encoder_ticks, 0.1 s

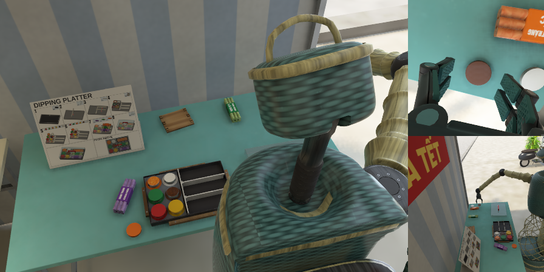R joints 96 43 51 71 108 59 -71, 871 -444 863, 0 0 -100, 100 3 0, 80. Torso joints 766. Base. Camera -292 244 2039, 66 -12 -74, -21 -98 -3
3140,2542,2627,2851,3273,2718,1242,80,766,0,0,2048

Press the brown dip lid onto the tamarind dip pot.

3133,2539,2629,2844,3275,2716,1238,80,766,0,0,2048
